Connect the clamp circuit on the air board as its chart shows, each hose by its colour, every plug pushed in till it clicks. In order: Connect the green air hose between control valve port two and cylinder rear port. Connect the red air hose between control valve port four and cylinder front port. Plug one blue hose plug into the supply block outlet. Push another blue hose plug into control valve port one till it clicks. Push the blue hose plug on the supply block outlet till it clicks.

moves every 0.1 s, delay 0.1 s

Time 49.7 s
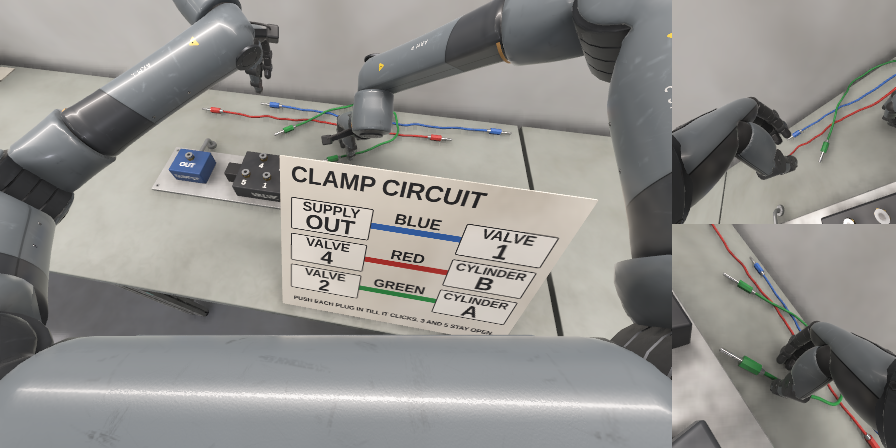C562 R510631377503600503478497597027t517524623i525568625m506568624r487541567e566524311 L462589384496600503491502400029t516476624i526431625m506431625r487460567e403566292 E500562

R496479497
R494478495
R496486496t500501500
hold
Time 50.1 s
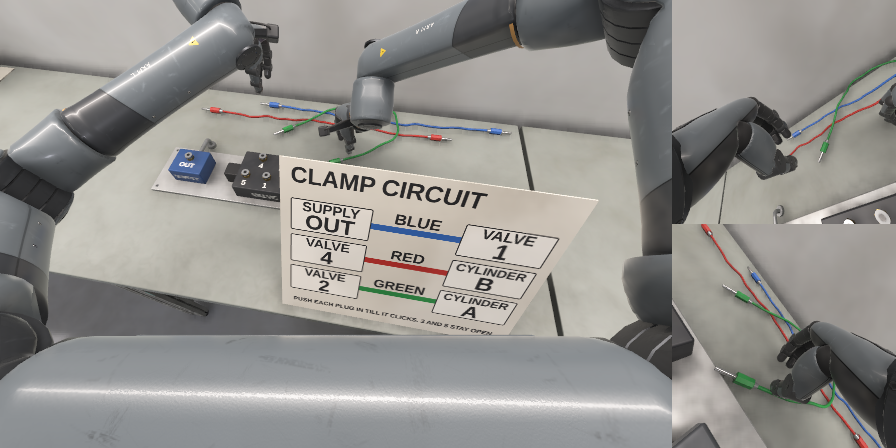C562 R508623376502600504477497597030t517523624i526570625m506570624r487541567e567519310 L462589384496600503491502400029t516476624i526431625m506431625r487460567e403566292 E500562

hold
hold
R497501492500496500500t500503500i500497500m500497500
R493501484499492500500i500498500m500499500
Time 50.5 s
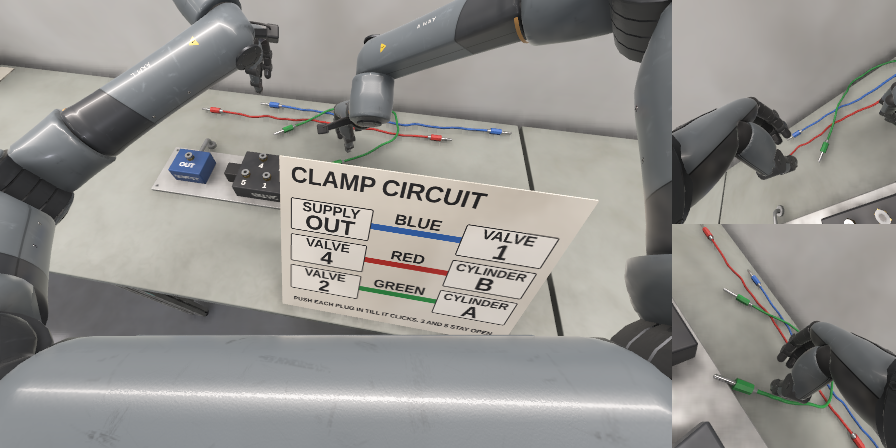C562 R508623375502600504477497597029t517524623i526570625m506570624r487541567e567519309 L462589384496600503491502400029t516476624i526431625m506431625r487460567e403566292 E500562

R492504481499490500500t501511498i500495499m500496499r500500498
R493509483500491500500t500499500i500499500m500501500r500499500
R495512488500493500500t500505498i500496499m500497499r500500499
R497513493499495500500t499497501i500500501m500499501r500500501e495504502
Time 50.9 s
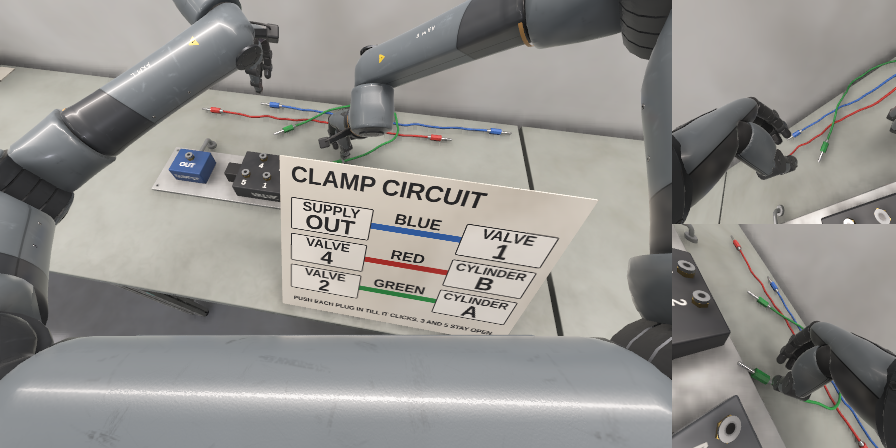C562 R504625368502600504464497593020t517530623i525566624m506567624r487540566e568519309 L462589384496600503491502400029t516476624i526431625m506431625r487460567e403566292 E500562

R499512497t500502500i500499500m500499500
R499510499t501507499i500497499m500497499r500500498
R500508499t500498501i500501500m500500501r500500501
R500505500r500500501
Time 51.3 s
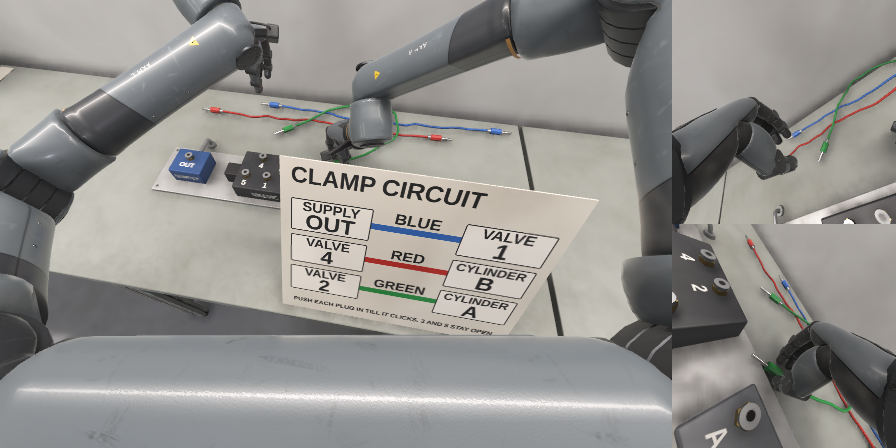C562 R504630366502600503461498592014t517533622i525563624m506564623r487540565e566521310 L462589384496600503491502400029t516476624i526431625m506431625r487460567e403566292 E500562

Rt499494501m500501501
R500502499t500494501
Rt500494501
Rt500493501
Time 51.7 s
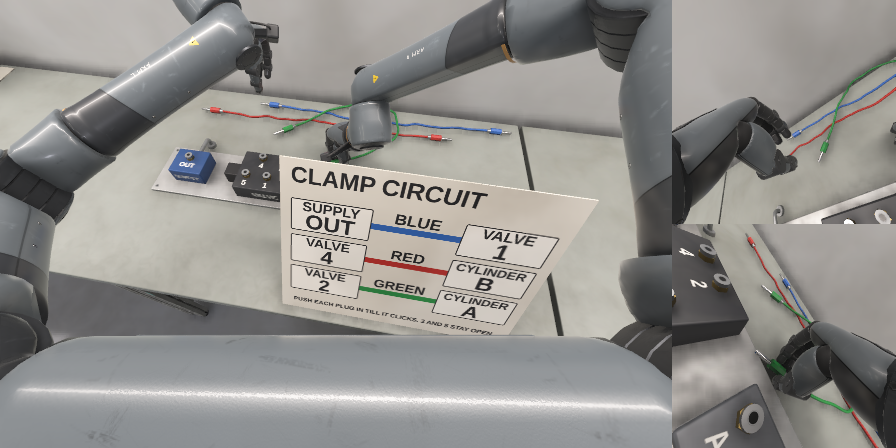C562 R504631367502600503461498592018t517531623i525566625m506566625r487540567e566521310 L462589384496600503491502400029t516476624i526431625m506431625r487460567e403566292 E500562

Rt500498501i500497500m500497500
Rt500502501i500495500m500495500
Rm500495500
R501501499t500503501i500495500m500494500
Rt501498500i500499500m500494500
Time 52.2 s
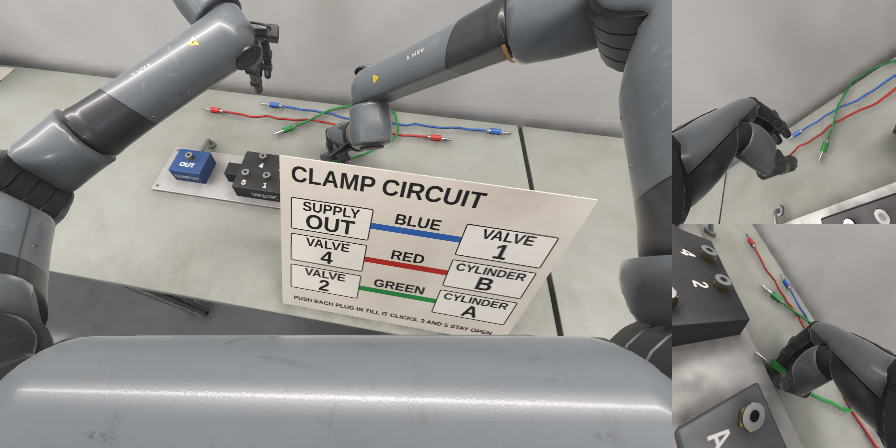C562 R504631367502600503461498592011t516533624i525562625m506560625r487540567e566521310 L462589384496600503491502400029t516476624i526431625m506431625r487460567e403566292 E500562

Rt501501499i500498499m500499499
Rt502513496i499492498m500494497r500500498
Rt503524492i499487496m500489495r500500497
R500498503500501500500t504531487i499483494m500486493r500500497
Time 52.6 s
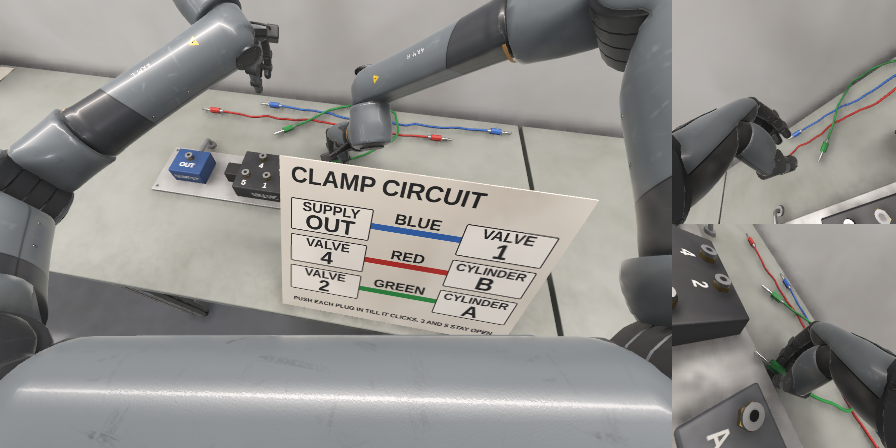C562 R504631366502600503461498592009t517534623i525561625m506558625r487540565e566521310 L462589384496600503491502400029t516476624i526431625m506431625r487460567e403566292 E500562

R498495509500504500500r500500497 L500500500
R494493517501509500500r500500497
R489494522501514500500r500500497
R486497524500518500500r500500497
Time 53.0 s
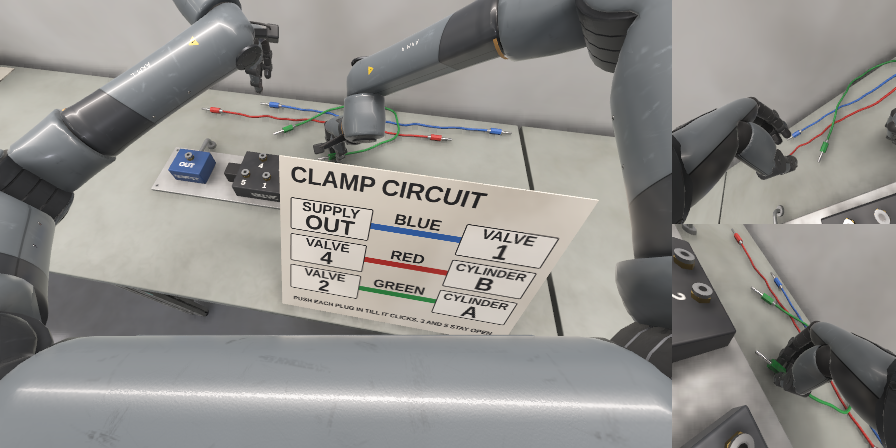C562 R502629371502600503470497595007t516535623i525561625m506558625r487540562e564522311 L462589384496600503491502400029t516476624i526431625m506431625r487460567e403566292 E500562

R484499524500519500500
R484501522501517499500m500486493r500501497
R485503518501514500500
R489504512501509500500
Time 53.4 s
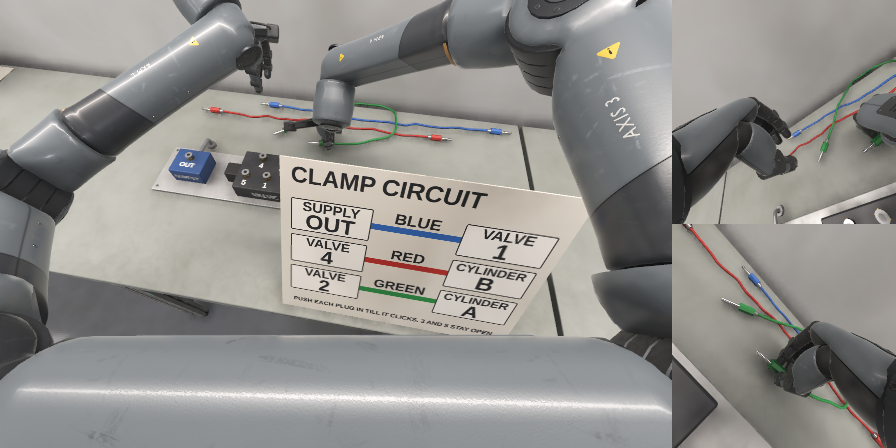C562 R495629382503600502499498600007t516535623i525561625m506557625r487541558e552530312 L462589384496600503491502400029t516476624i526431625m506431625r487460567e403566292 E500562

R493503507501504500500r500501499
R497501504501502500500t503520492i499489496m500492495r500500501
Rt501503498i500500498m500503498r500499505
Rt501491500i501507499m500510500r500499508
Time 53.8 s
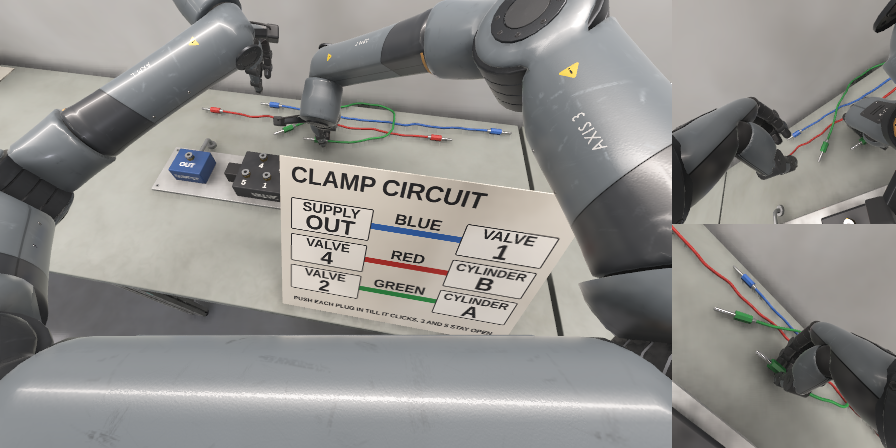C562 R493630384503600502503498600009t516535623i525562625m506559624r487541559e548533313 L462589384496600503491502400029t516476624i526431625m506431625r487460567e403566292 E500562

Rt501489501i501507500m500511501r500499508
Rt500489501i501507501
Rt500495500i500503500m500503500r500500502
Rt500499500
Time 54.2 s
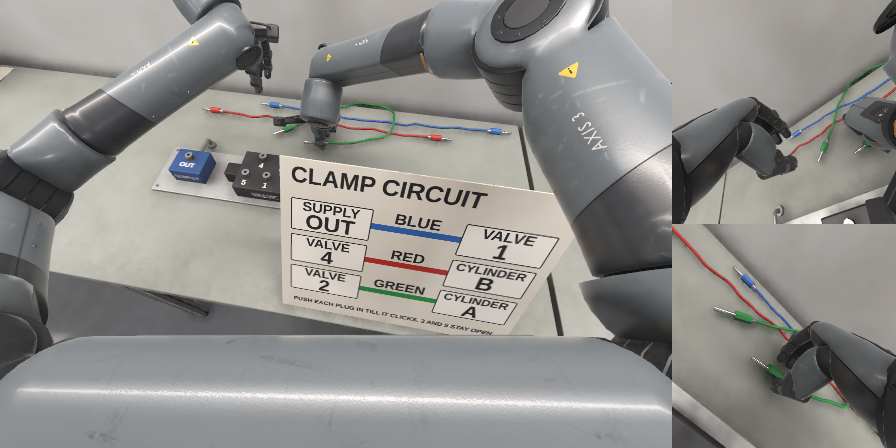C562 R493630384503600502503497600029t517524623i526570625m506569625r487540567e548533313 L462589384496600503491502400029t516476624i526431625m506431625r487460567e403566292 E500562

R500498500
R500490500
R500481500
R504475499
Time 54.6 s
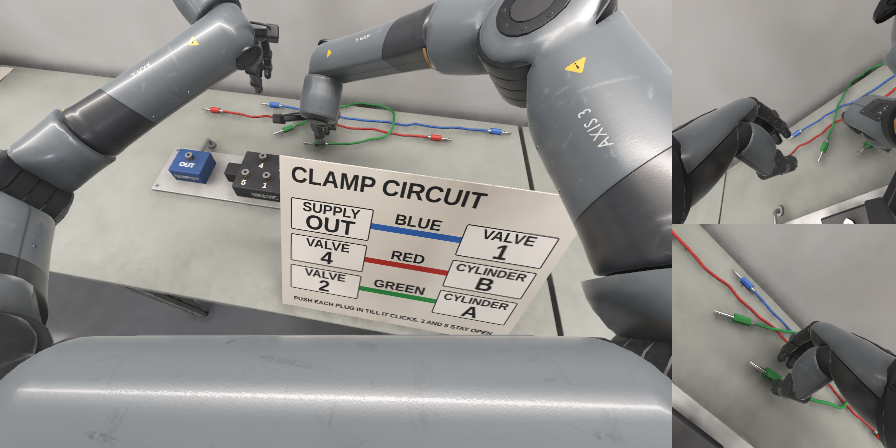C562 R493626384503600503503497600028t517524624i526570624m506569624r487540567e550530312 L462589384496600503491502400029t516476624i526431625m506431625r487460567e403566292 E500562

R507475498
R506484499
hold
hold
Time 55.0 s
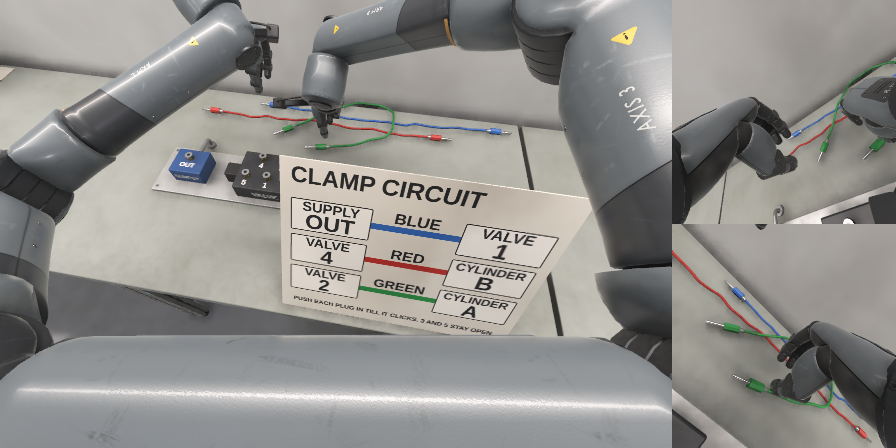C562 R495619384503600503503497600028t517524624i526570624m506569624r487540567e553525312 L462589384496600503491502400029t516476624i526431625m506431625r487460567e403566292 E500562

hold
hold
hold
hold
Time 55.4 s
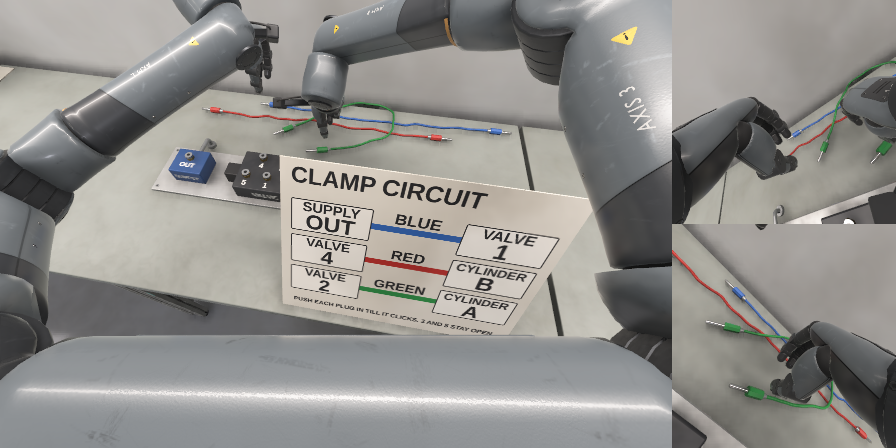C562 R495619384503600502503497600028t517524624i526570624m506569624r487540567e553525312 L462589384496600503491502400029t516476624i526431625m506431625r487460567e403566292 E500562

hold
hold
hold
hold
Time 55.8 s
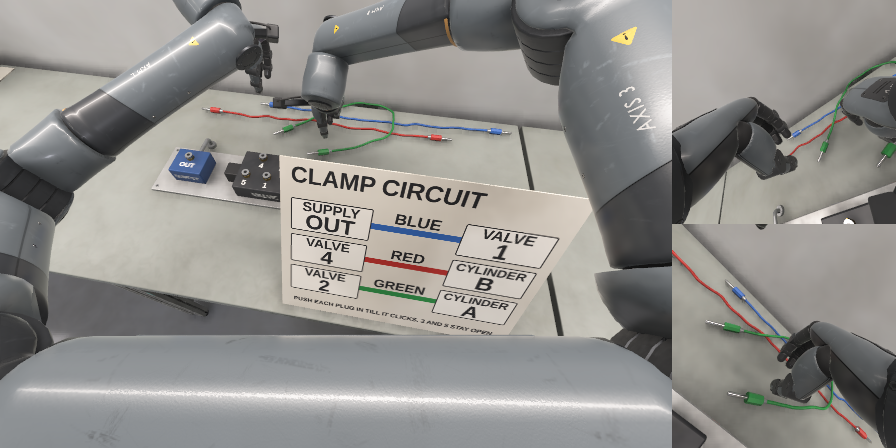C562 R495619384503600502503497600028t517524624i526570624m506569624r487540567e553525312 L462589384496600503491502400029t516476624i526431625m506431625r487460567e403566292 E500562

hold
hold
hold
hold
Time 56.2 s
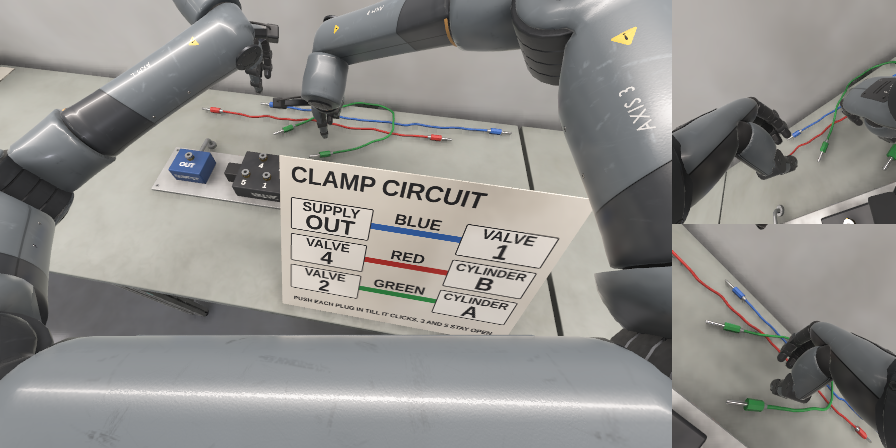C562 R495619384503600502503497600028t517524624i526570624m506569624r487540567e553525312 L462589384496600503491502400029t516476624i526431625m506431625r487460567e403566292 E500562

hold
hold
hold
hold
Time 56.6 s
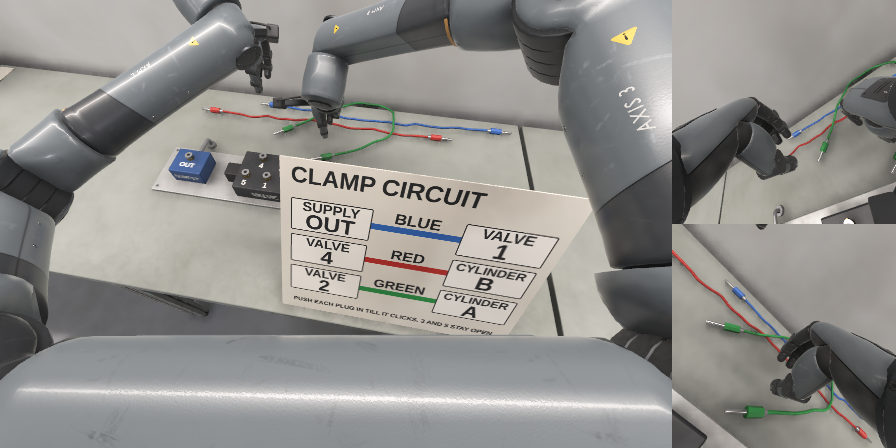C562 R495619384503600502503497600028t517524624i526570624m506569624r487540567e553525312 L462589384496600503491502400029t516476624i526431625m506431625r487460567e403566292 E500562

hold
hold
hold
hold
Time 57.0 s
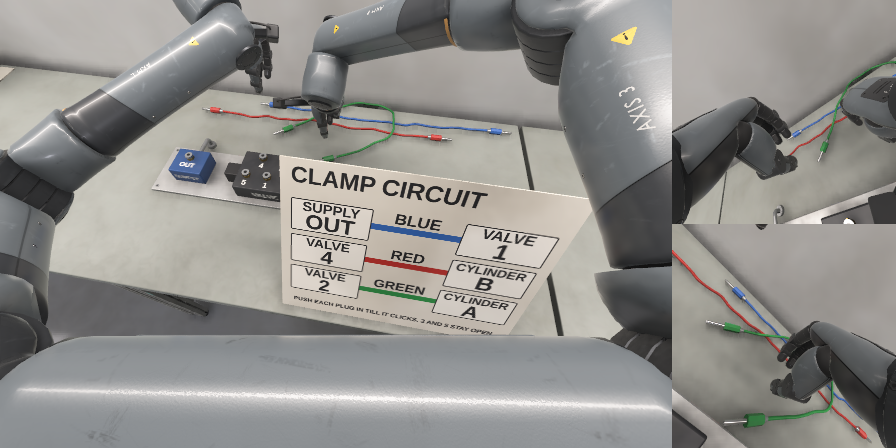C562 R495619384503600502503497600028t517524624i526570624m506569624r487540567e553525312 L462589384496600503491502400029t516476624i526431625m506431625r487460567e403566292 E500562

hold
hold
hold
hold
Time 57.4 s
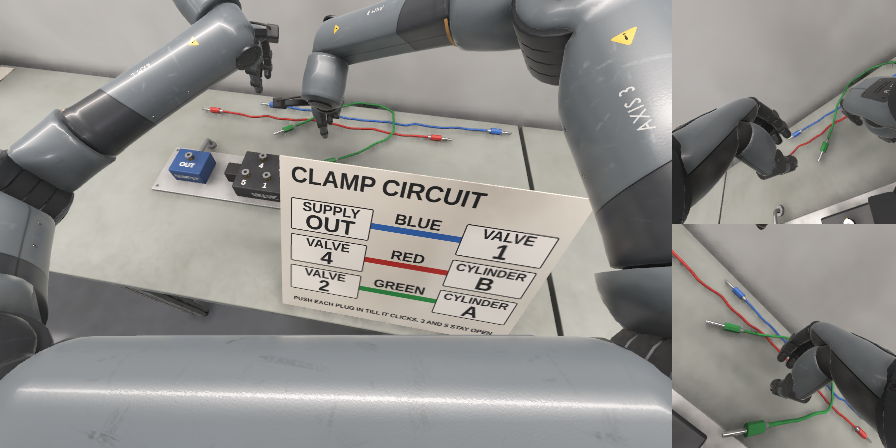C562 R495619384503600502503497600028t517524624i526570624m506569624r487540567e553525312 L462589384496600503491502400029t516476624i526431625m506431625r487460567e403566292 E500562

hold
hold
R501498500500499500500
R508489498500497500500
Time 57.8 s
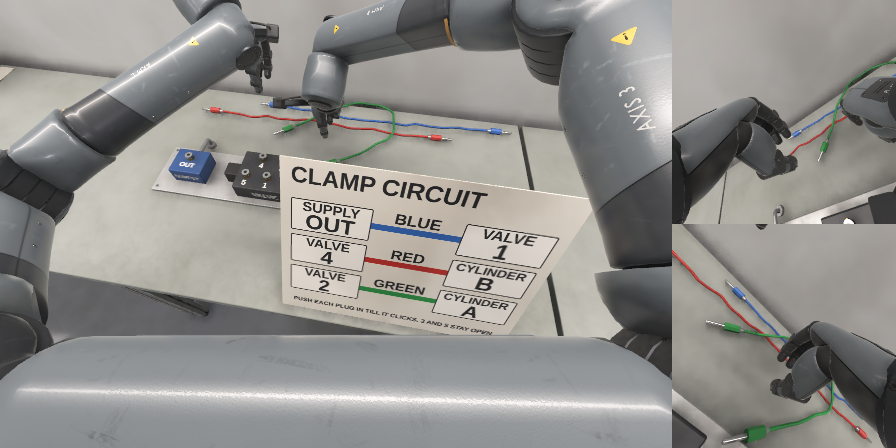C562 R495619384503600502502497600028t517524624i526570624m506569624r487540567e553525312 L462589384496600503491502400029t516476624i526431625m506431625r487460567e403566292 E500562

R517480496500494500500
R527473492500491500500
R534470488500488500500 L502500500500498500500
R538475481499484500500 L504507504500493500500
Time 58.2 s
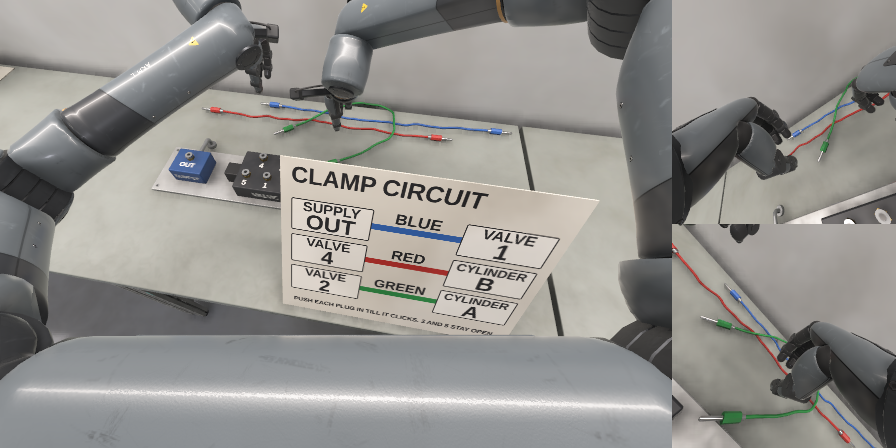C562 R506608381503600504489497599028t517524624i526570624m506569624r487540567e568515308 L462589384496600503492502400029t516476624i526431625m506431625r487460567e403566292 E500562

R539484476499483500500 L507516508501486500500
R537490475500484501500e546487477 L511525512501480500500
R533493476499485501500e542492476 L513533515500475500500
R526496480499488500500e534499480 L513540516500474500500
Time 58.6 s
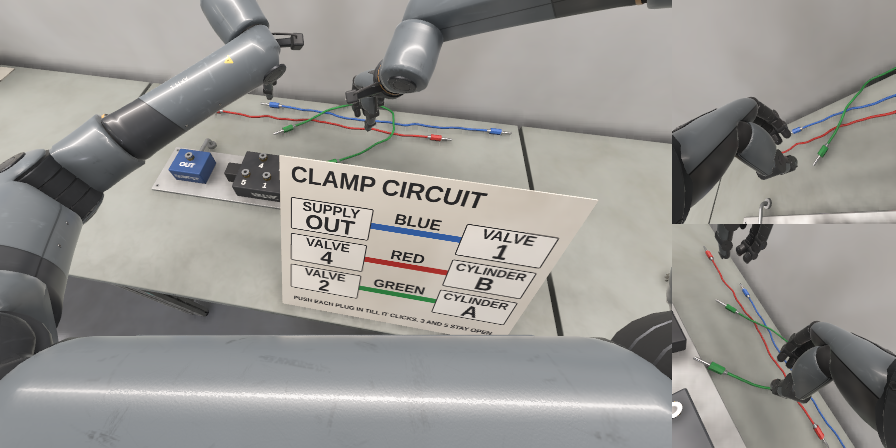C562 R520603372502600505468496595028t517524624i526570624m506569624r487540567e584510301 L465598388496600502515502401029t516476624i526431625m506431625r487460567e409569295 E500562

R519498486500492500500 L512543515501476501500
R509499493499496500500 L509535511501482501500
L505523507501488500500
L502512503501494500500
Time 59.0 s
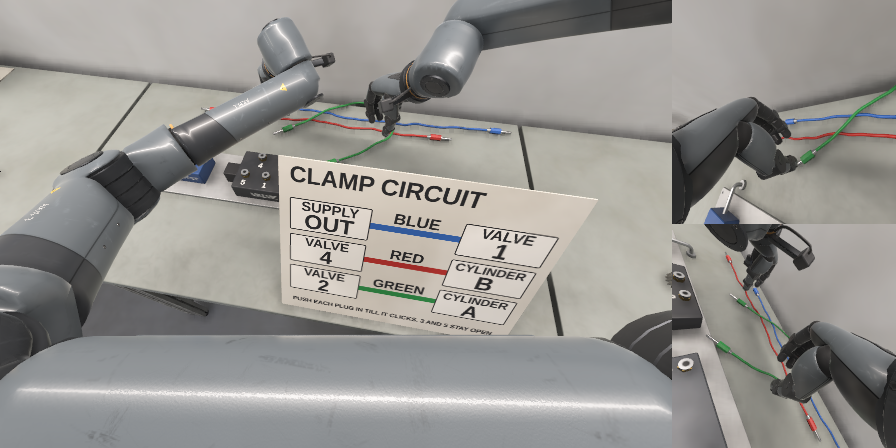C562 R526602367501600504458496591028t517524624i526570624m506569624r487540567e594509294 L470614394495600500547502412029t516476624i526431625m506431625r487460567e426575301 E500562

hold
hold
R501500499
L500502500
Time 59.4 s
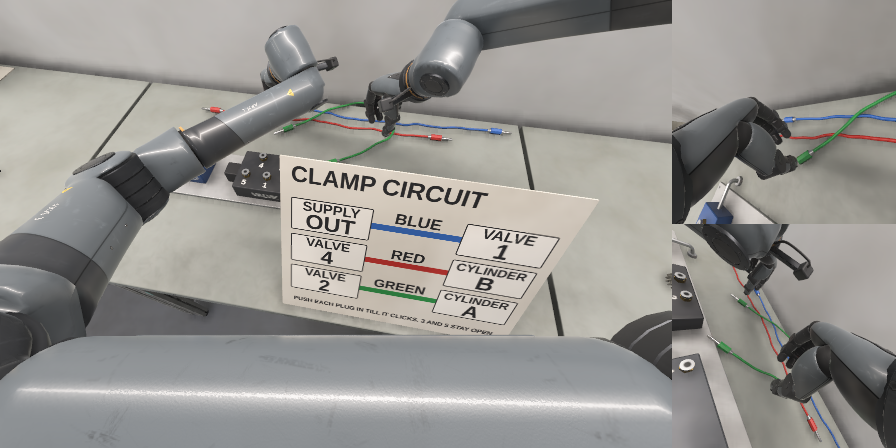C562 R526602367501600504458497591028t517524624i526570624m506569624r487540567e595509294 L470615394495600501549503413029t516476624i526431625m506431625r487460567e427575301 E500562

L499514501500501500500e499501499
L499527502500501499500
L499532502500501499500
L500530501
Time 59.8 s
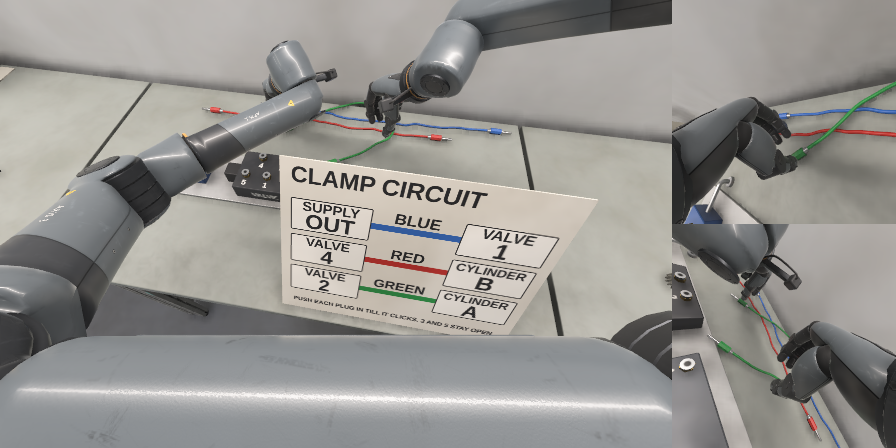C562 R526602367501600504458497591028t517524624i526570624m506569624r487540567e595509294 L470625395496600500547503412029t516476624i526431625m506431625r487460567e428578300 E500562

L500522500
L500512500501501500500
L500505500
hold
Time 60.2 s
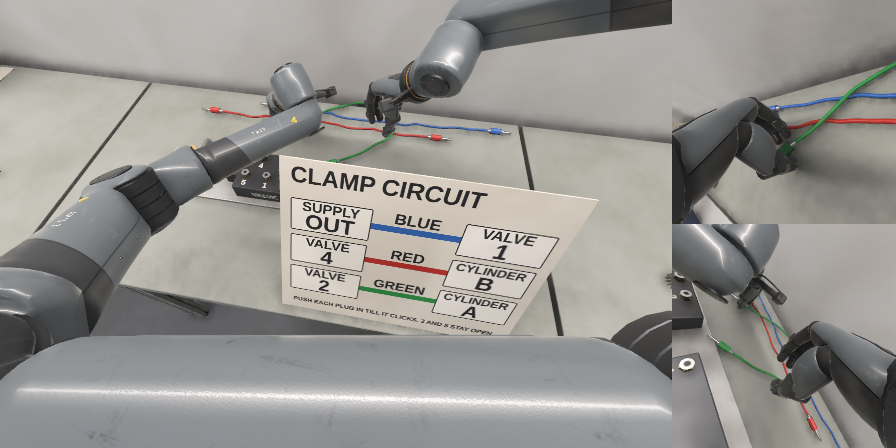C562 R526602367501600504458497591028t517524624i526570624m506569624r487540567e595509294 L470632395495600501547503412029t516476624i526431625m506431625r487460567e429580299 E500562

hold
Lt501499500
Lt501496500i500503500m500503500
L499502500t501495499i500502499m500502499
Lt501489498i500505499m500504499r500500498
Lt501484496i499507498m500507497r500500497
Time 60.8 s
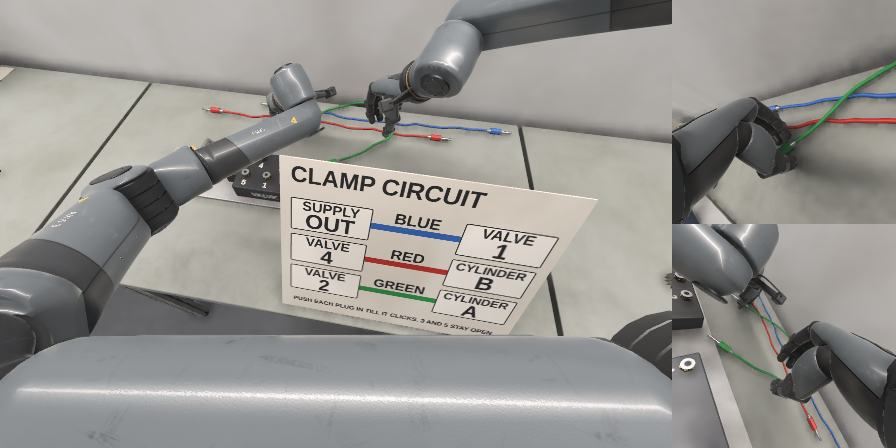C562 R526602367501600504458497591028t517524624i526570624m506569624r487540567e595509295 L470632395496600501547503412024t517473623i525433624m506433624r487460567e429580299 E500562

R500500501 Lt501485496i499507499m500507498r500500497
Lr500500497
Lt501493498r500500497
Lt502485495i499509497m500508497r500500497
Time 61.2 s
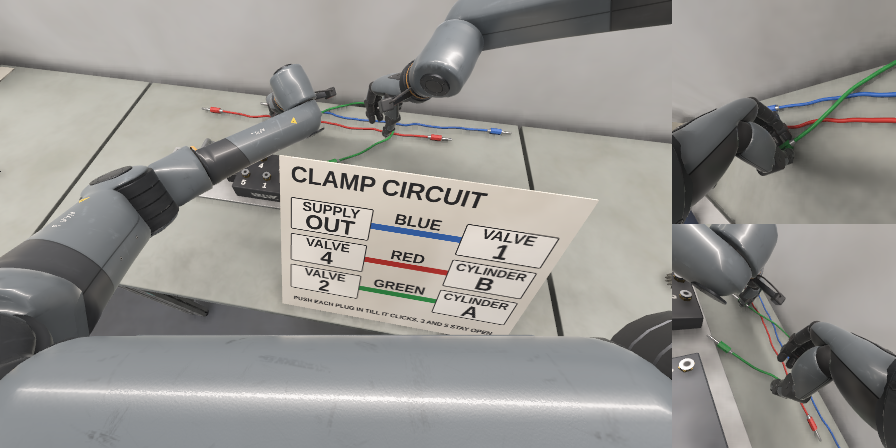C562 R526602367501600504458497591028t517524624i526570624m506569624r487540567e595509294 L470632395496600501547503412011t517464621i525437624m506437623r487460563e429580299 E500562

Lt503480492i499511496m500510496r500500497
Lt503478491i499513496m500512496
Lr500499497
Lt503478491i499513496
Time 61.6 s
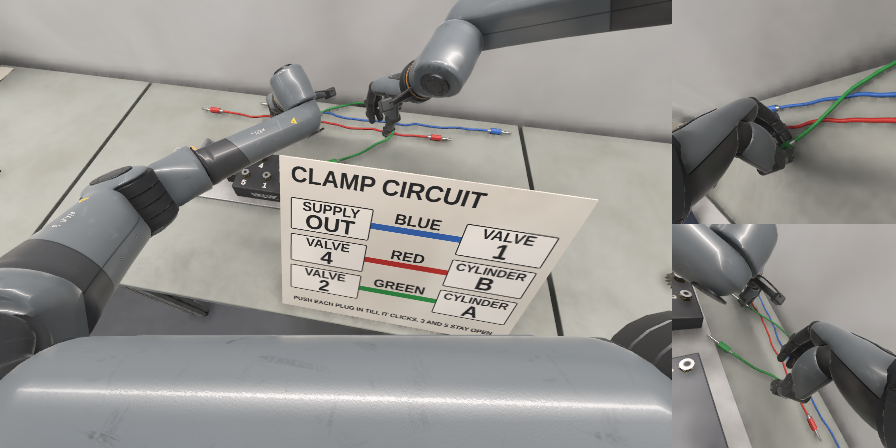C562 R526602367501600504458497591028t517524624i526570624m506569624r487540567e595509294 L470632395496600501547503412009t517464622i525438624m506438623r487459559e429580299 E500562

Lt503477491
L499500499r500499499
L492496496500502500500
L484493493500504500500
L473491493500508500500
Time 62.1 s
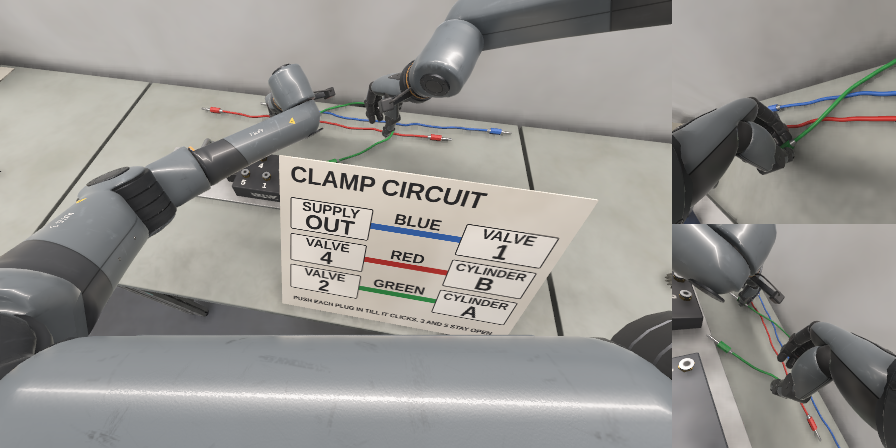C562 R526602367501600504458497591028t517524624i526570624m506569624r487540567e595509294 L467631394495600501545503411009t517463622i525438624m506438624r487458557e424580297 E500562

L465492495499512500500e463493487
L462496497499513500500e463491485
L462498499500514499500e467492484
L462499500500514499500e471491484
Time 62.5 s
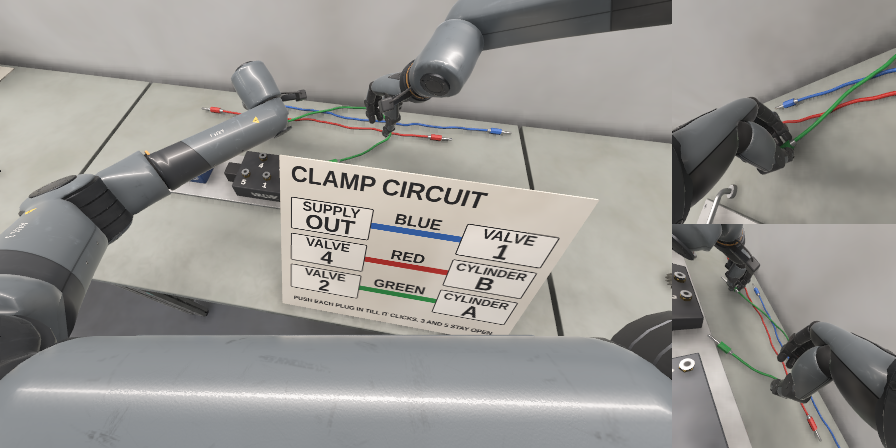C562 R527602367501600504458497591028t517524624i526570624m506569624r487540567e595509294 L455628392495600502531503405009t517463622i525438624m506438624r486458557e412578292 E500562

L462500500500513500500
L465501502500512500500
L470503503500510500500
L476503503500506500500
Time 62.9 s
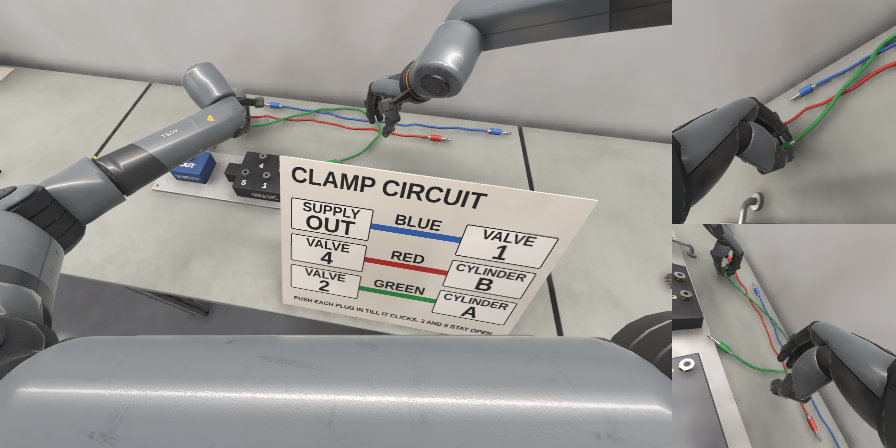C562 R527602367501600504458497591028t517524624i526570624m506569624r487540567e595509295 L437629393496600503509503400009t517463622i525438624m506438624r486458557e400574285 E500562

L483503503500504500500
L492501502
hold
hold
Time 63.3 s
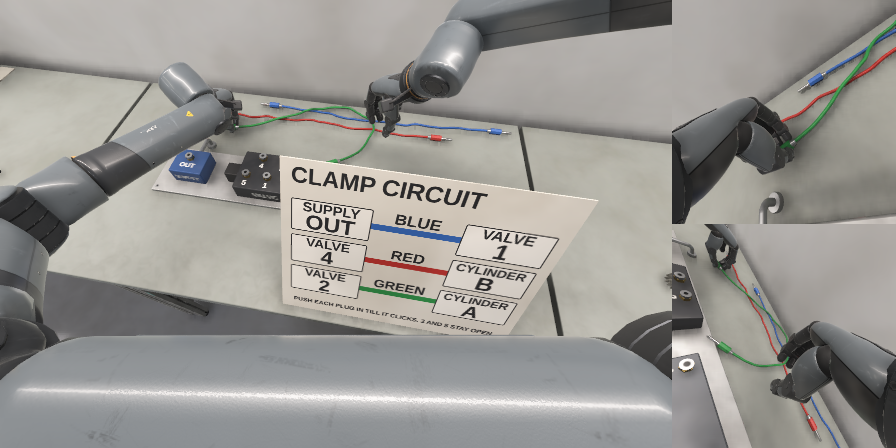C562 R526602367501600504458497591028t517524624i526570624m506569624r487540567e595509294 L431630394496600503504503400009t517463622i525438624m506438624r486458557e399573284 E500562

R491505499i500499500
R480512499t500502500m500498500
R471518500t500503499i500501500m500499500
R466521500t500508499i500498500m500497500r500500498
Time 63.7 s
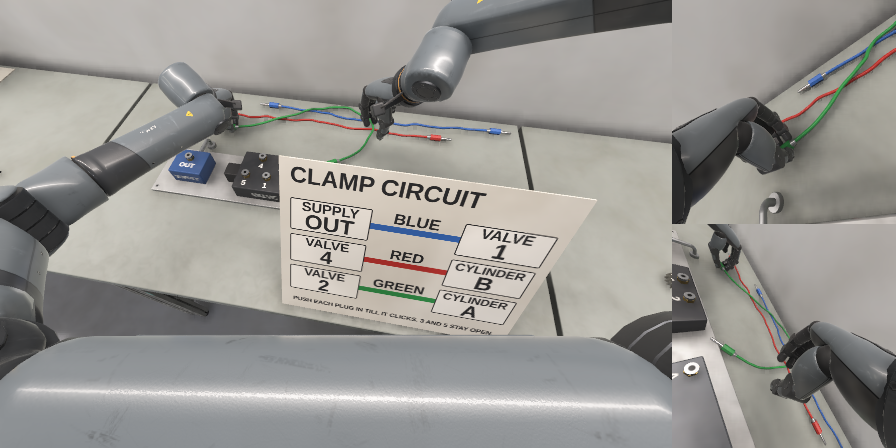C562 R522605367501600504458497591028t517525624i526569624m506569624r487540567e591510297 L431630394496600503504503400009t517463622i525438624m506438624r486458557e398573284 E500562

R466523499t500502500i500497500r500500499 L499500500
R468524499t500503500i500499500
R474528500t500498500i500500501r500500501
R482531500t500501500i500500501m500499500e476516512
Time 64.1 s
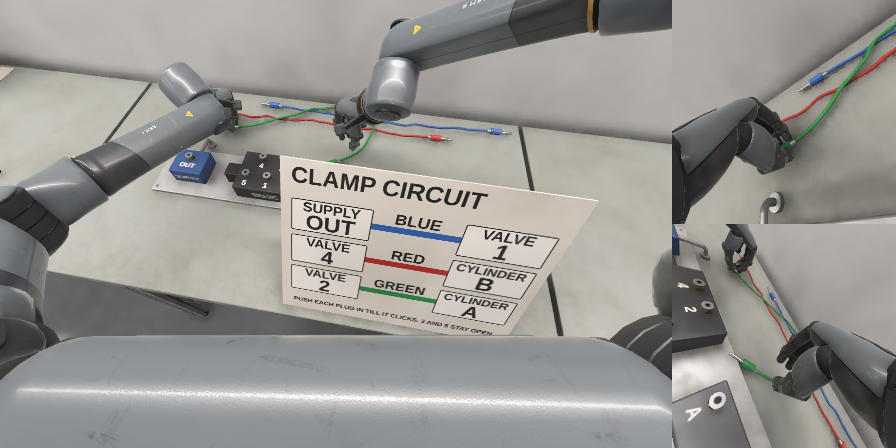C562 R506616366501600504458497591020t517530623i525567624m506566624r487540566e576518307 L431630394496600503504503400009t517463622i525438624m506438624r486458557e399573284 E500562

R490529500t500506499i500497499m500497499r500500499e482516509
R495525500t500499500i500498499m500499500r500500501
R498518500t500497501i500499500m500501501r500500501
R500512500m500502501r500500501
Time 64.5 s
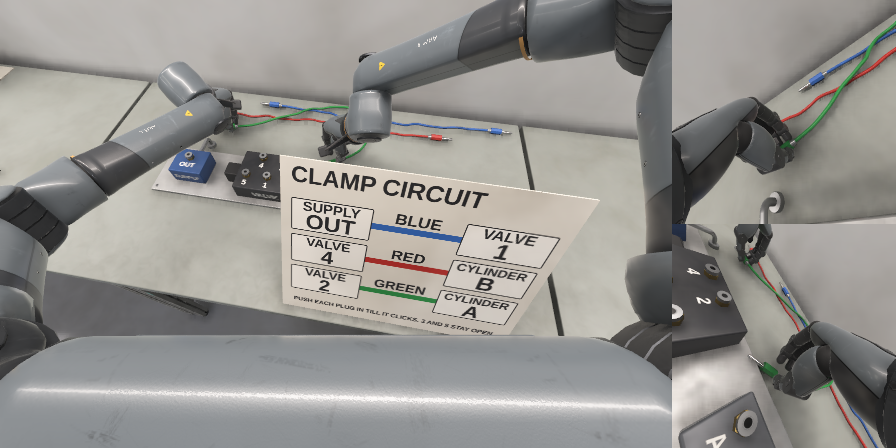C562 R502628366502600504459497591017t517531623i525565624m506564624r487540566e570524310 L431630394496600503504503400009t517463622i525438624m506438624r486458557e399573284 E500562

R501507500
R500505499
Rt500496501
Rt501495501
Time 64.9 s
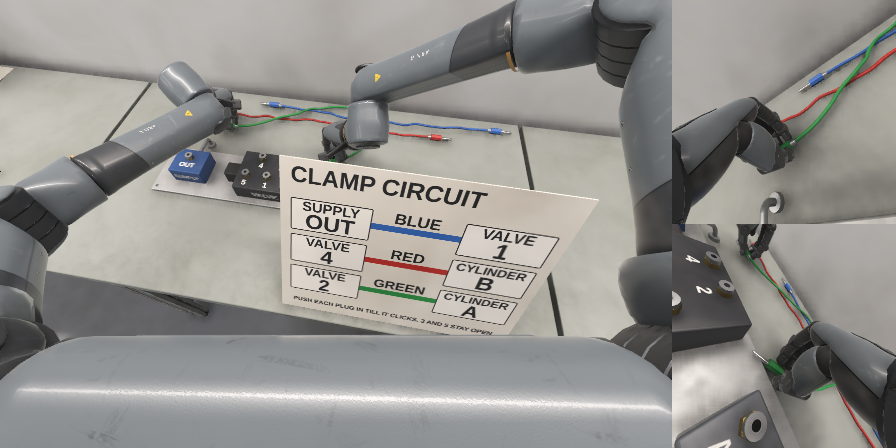C562 R502631367501600504459497591018t516531623i525566625m506566625r487540567e570525311 L431630394496600503504503400009t517463622i525438624m506438624r486458557e399573284 E500562

hold
Rt501494501
Rt501500501i500497500m500497500
Rt501503501i500495500m500495500
Ri499495500m500494500
Rt501505500i499494500m500494500
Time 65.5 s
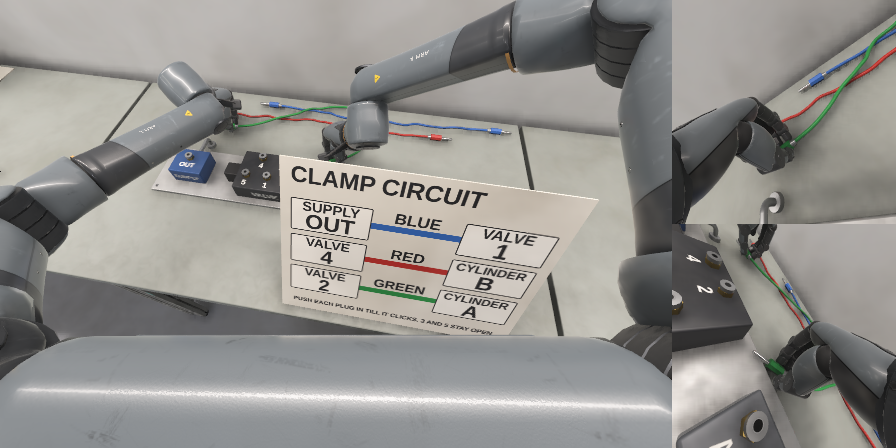C562 R502631367501600504459497591014t516532624i525563625m506562625r487540567e570525311 L431630394496600503504503400009t517463622i525438624m506438624r486458557e399573284 E500562

Rt501502500i500499500m500494500
Rt501501499m500494499
Rt501508498i499494498m500497498
Rt503520494i499488497m500493496r500500497
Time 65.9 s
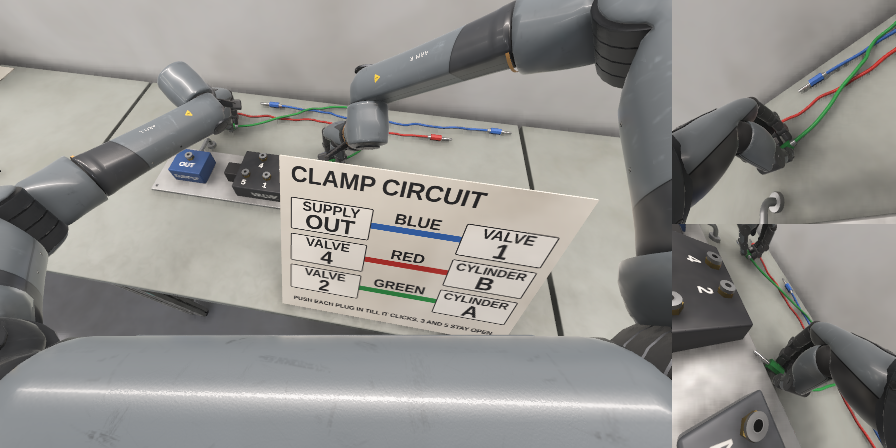C562 R502631367501600504459497591011t516532624i525562625m506557625r487540567e570525311 L431630394496600503504503400009t517463622i525438624m506438624r486458557e399573284 E500562

Rt504530488i499483494m500488493
R501501500t505532486i499482493m500486493r500500497
R507495507500497500500r500500497
R515488514501494501500r500500497
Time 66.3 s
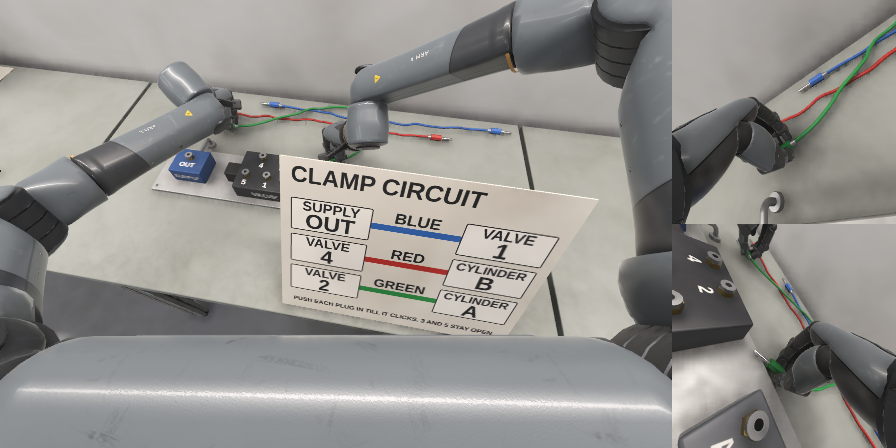C562 R503630368502600504457497590007t516535624i525560625m506557624r487540563e570525310 L431630394496600503504503400009t517463622i525438624m506438624r486458557e399573284 E500562

R526484516506490503500r500500497
R536485512510487505500r500500497 Lt502478491i499514495m500512495r500499500
R542489506511484506500
R545494501511482507500r500501497
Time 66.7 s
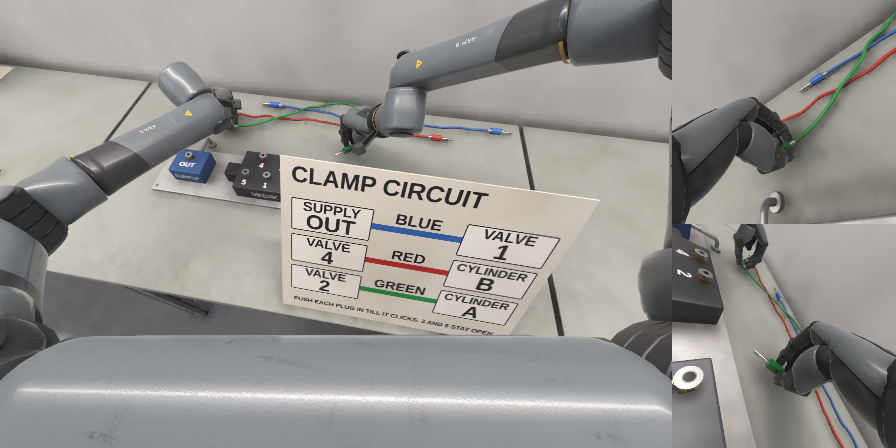C562 R515624374495599515444485581007t516535624i525560625m506557624r487540560e580522307 L431630394496600503504503400009t517464622i525438624m506438624r486457557e399573284 E500562

R545498498510480507500
R545499498509479507500
R545499497507478505500r500501499
R547500496504477503500
